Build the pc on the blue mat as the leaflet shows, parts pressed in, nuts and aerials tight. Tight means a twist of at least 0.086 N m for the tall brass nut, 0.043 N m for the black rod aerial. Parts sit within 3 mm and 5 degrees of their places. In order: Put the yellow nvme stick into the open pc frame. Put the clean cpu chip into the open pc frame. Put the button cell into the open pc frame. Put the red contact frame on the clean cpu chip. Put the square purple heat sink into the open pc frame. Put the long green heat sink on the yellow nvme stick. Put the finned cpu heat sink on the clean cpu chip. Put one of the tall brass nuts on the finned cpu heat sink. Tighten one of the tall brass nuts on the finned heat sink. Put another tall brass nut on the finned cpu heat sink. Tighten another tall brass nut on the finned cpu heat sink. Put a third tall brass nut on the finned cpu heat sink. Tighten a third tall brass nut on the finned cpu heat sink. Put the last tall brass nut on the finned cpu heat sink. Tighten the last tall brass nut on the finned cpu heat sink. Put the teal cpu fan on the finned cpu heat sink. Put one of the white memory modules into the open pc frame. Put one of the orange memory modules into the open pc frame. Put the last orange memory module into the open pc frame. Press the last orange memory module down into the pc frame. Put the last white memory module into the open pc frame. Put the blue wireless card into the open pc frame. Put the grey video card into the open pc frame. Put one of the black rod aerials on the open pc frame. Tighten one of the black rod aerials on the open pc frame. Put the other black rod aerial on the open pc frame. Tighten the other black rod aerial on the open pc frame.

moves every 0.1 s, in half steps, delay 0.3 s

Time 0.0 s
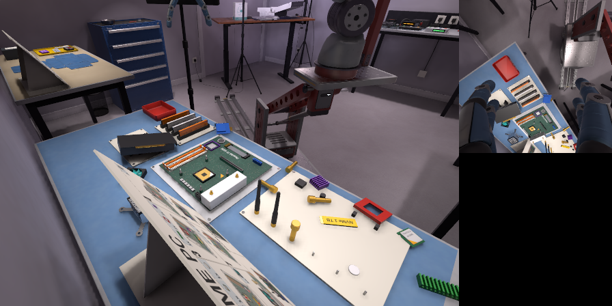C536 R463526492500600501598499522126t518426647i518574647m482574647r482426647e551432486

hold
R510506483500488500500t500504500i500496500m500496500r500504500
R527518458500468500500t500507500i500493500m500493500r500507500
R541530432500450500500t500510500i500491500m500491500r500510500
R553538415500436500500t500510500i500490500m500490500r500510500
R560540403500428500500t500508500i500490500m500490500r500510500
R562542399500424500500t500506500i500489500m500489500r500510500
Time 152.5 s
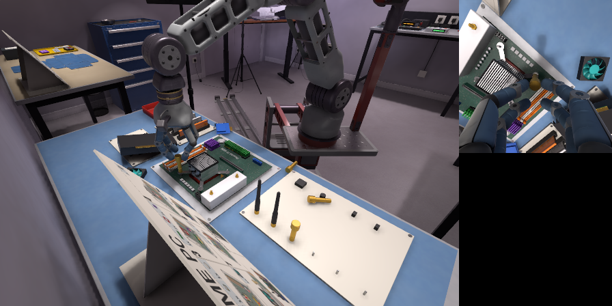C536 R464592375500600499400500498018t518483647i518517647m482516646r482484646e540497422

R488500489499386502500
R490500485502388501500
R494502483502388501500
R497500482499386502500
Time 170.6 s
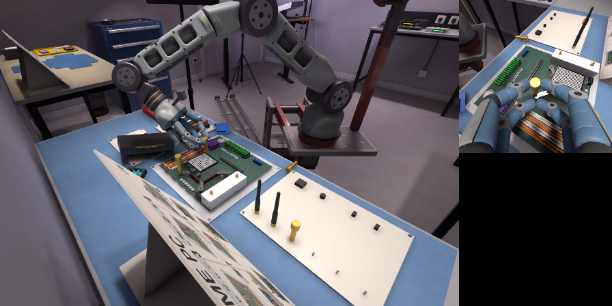C536 R477592388571567478470500405013t518486646i518515646m482508644r482493644e516515429

R499500502
R497502501
R496504500
R497504501
R499506502
R500510500
R500512500
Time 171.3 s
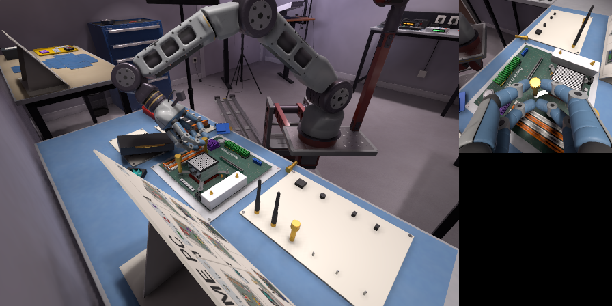C536 R476592388571567478470501405013t518486646i518515646m482508644r482493644e515516429

R500512500
R500512500
R500512500
R500498500t500507497i500490496m500496499r500504499
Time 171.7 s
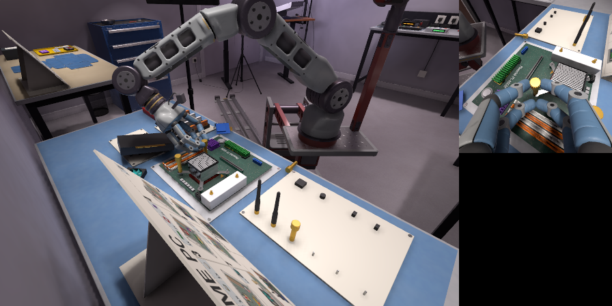C536 R476594388571567478470501405013t518486646i518515646m482508644r482493644e515516429

Rt500508497i500489496
hold
Rm500496498r500504498
hold
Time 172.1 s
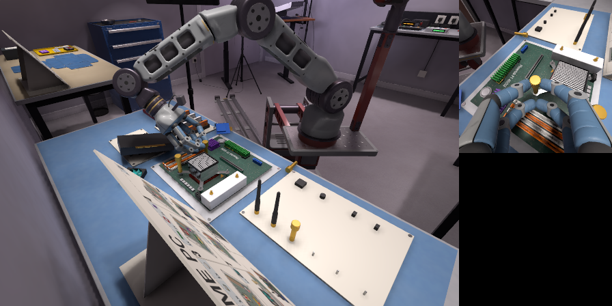C536 R476595388571567478470501405011t518487646i518514646m482507644r482494644e514517429

hold
R501496498504498514500t500506498i500492497m500497499r500503499
R501492498508494530500t500502499i500497499m500499500r500501500
R502488497510484547500t500499500i500501500m500501500r500499500
R501486494510472559500
R504484489508456567500t500499500i500501500m500501500r500499500
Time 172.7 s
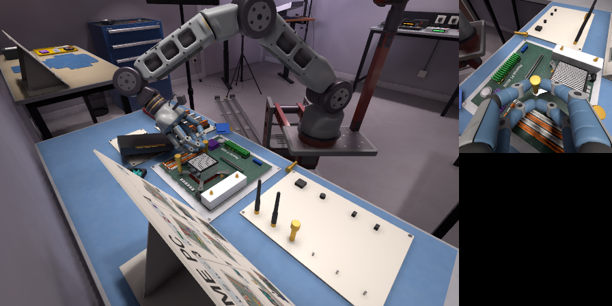C536 R476595388568570479471500404011t518487646i518514646m482507644r482494644e516515429

R507486488504442569500t500499500i500501500m500501500r500499500
R510486487496430564500t500497500i500503500m500503500r500497500
R510488487489420551500t500497500i500503500m500504500r500496500
R510492487491412532500m500506501r500494501
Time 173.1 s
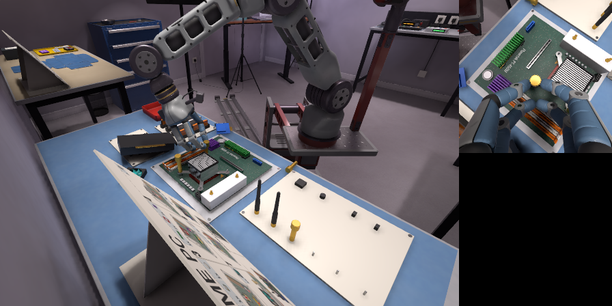C536 R476593387537593495491499400014t518485646i518516646m482508644r482493644e532501427

R510496487495406513500m500506502r500493502
R511500488498404503500t500499500m500506502r500493502
R514500492499404502500
R515500495499404502500m500503501r500497501
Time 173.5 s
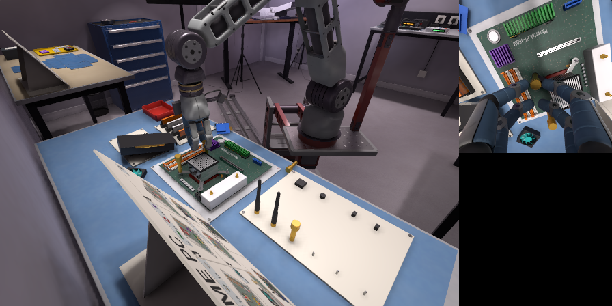C536 R477591385502600500548499412020t518482646i518518647m482512644r482489644e549490429

R514500496500404500500
R514500496502410501500
R513500498502420501500r500499500
R510500499500438500500
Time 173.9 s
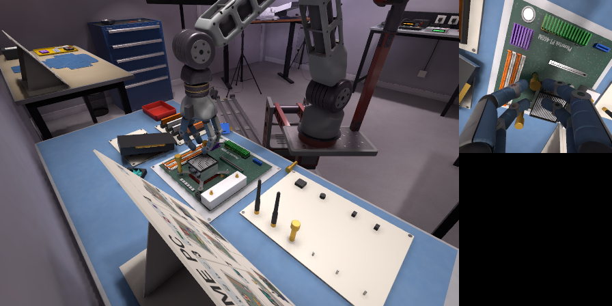C536 R480591383500600499594500465021t518481646i518519647m482518646r482482646e552489429

R506500501500456500500
R503498502500476500500
hold
R500500500
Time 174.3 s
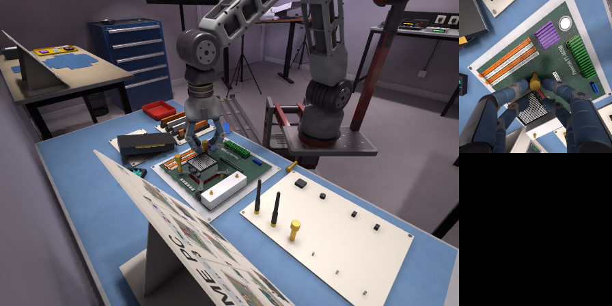C536 R482591382500600500597500523021t518481646i518519647m482518647r482481647e553488428

R500500500500500500500
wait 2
R500502500499502502500t500503500i500497500m500497500r500503500
Rt500504500i500495500m500495500r500505500
R500502500500502500500t500504500m500495500
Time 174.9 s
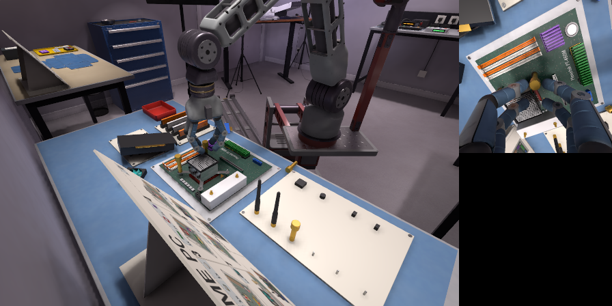C536 R483591382500600500594500533021t518481646i518519647m482518647r482481647e553488429

R500502500500502500500t500504500i500495500m500495500r500505500
R498500499500506500500t500502499i500496499m500497499r500503499
R498500499500510500500t500507497i500489496m500491496r500509496
R497500501500518500500t500511495i500483492m500486493r500514493
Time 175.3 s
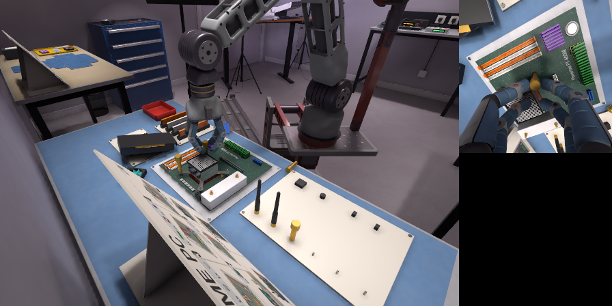C536 R483591382500600500595500532015t518485647i518516647m482514647r482485647e554488429

R496500500500532500500t500512495i500482492m500486494r500514494
R489500499498564499500t500513495i500482492m500489495
R486500501498592499500r500510496
R484500504501606498500
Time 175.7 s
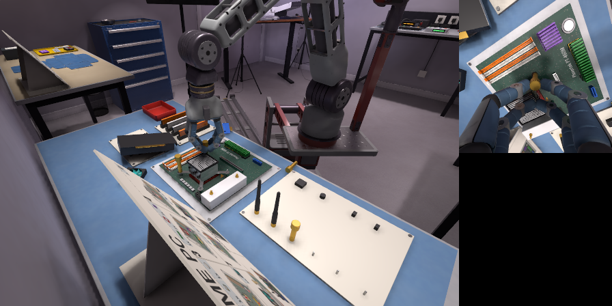C536 R482591382499600500598501522012t518486646i518514646m482506643r482494643e553488429

R485500505501610498500i500482492
R486500508500610500500
R489500512498610499500
R491500516499610497500
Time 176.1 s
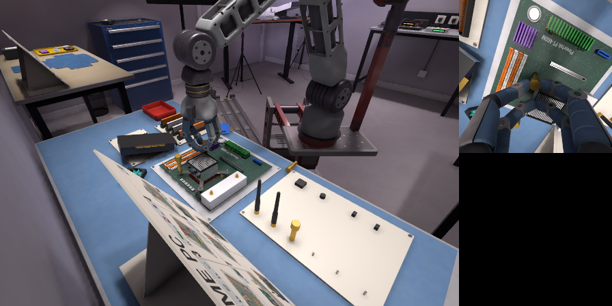C536 R479591383500600500590500456012t518486646i518514646m482505643r482494643e552489428

R496500516499610497500
R497500517500608500500
R502500517500608500500
R504500516501610498500
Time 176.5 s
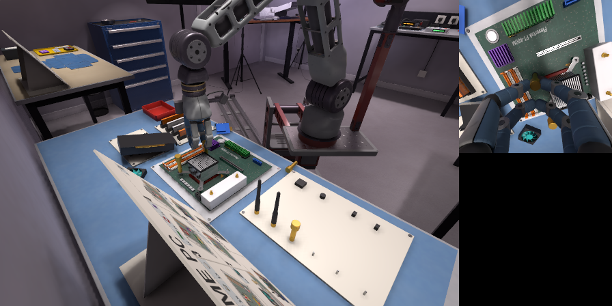C536 R477591385500600499529499404012t518486646i518514646m482505643r482494643e550489429

R507500516499610497500
R511500513498610499500
R513498510500610500500
R514498508501610498500
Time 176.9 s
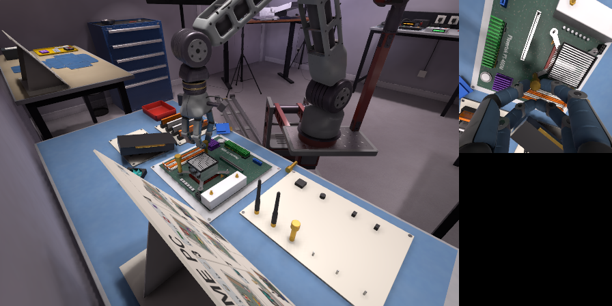C536 R477591389500600500451500413012t518486646i518514646m482505643r482494643e551488431

R516500504498610499500
R518500501498610499500
R517498498498608499500
R515498495501608498500
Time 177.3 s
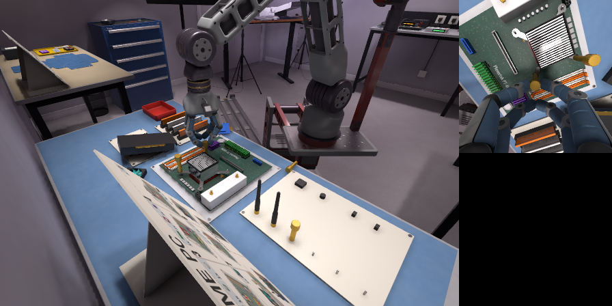C536 R480591391500600500403500475012t518486646i518514646m482505643r482494643e553487432

R514500492501610498500
R513500489500610500500
R511498485498610499500
R507498483498610499500
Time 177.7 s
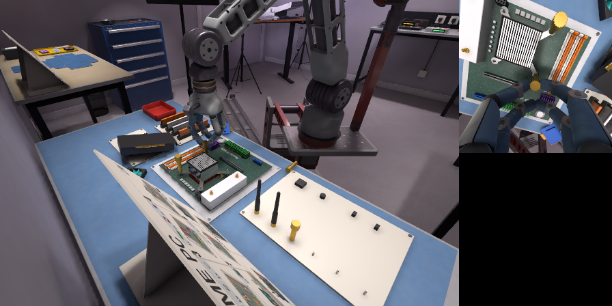C536 R483591390500600500415500553012t518486646i518514646m482505643r482494643e556486433

R504500484500610500500
R500500484500610500500
R498500483498610499500
R496498484499610497500
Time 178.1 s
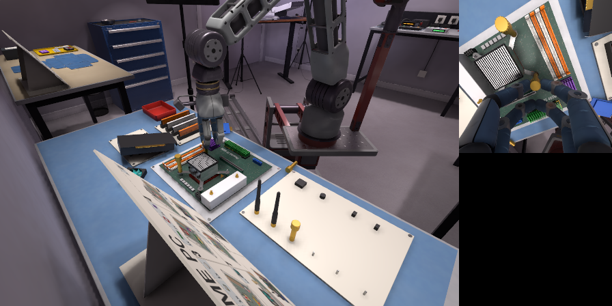C536 R486591387500600500480500598012t518486646i518514646m482505643r482494643e557486432

R492500486501602498500
R493500492500564500500
R497500498500524500500
hold
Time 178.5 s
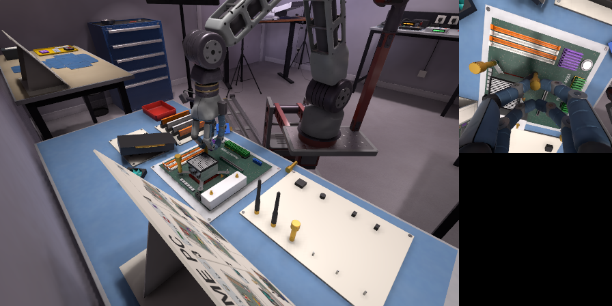C536 R485591384500600500557500582012t518486646i518514646m482505643r482494643e556486430

hold
R502500501500494500500t500509497i500486495m500493497r500507497
R503500502500482500500t500503499i500495499m500497499r500503499
R505500507499446502500t500500499i500501500m500501500r500499500
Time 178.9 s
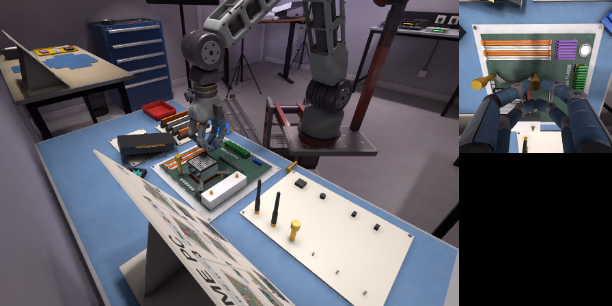C536 R484591383500600500572500570012t518486646i518514646m482505643r482494643e555487430

R506500513499408502500t500499500
R506500517500390500500r500499500
R504500516502388501500t500499500i500501500m500501500r500499500
R500500516501386503500t500498500i500502500m500502500r500498500
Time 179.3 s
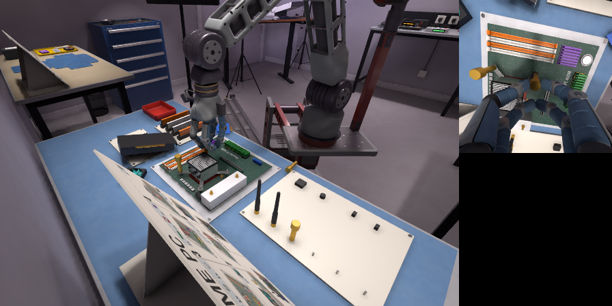C536 R485591384499600499550501587014t518485646i518515647m482507644r482493644e555487430

R496500516499386502500
R491500516500388500500t500499500
R489500515502388501500m500505501r500495501
R487500511501386503500m500507502r500494502
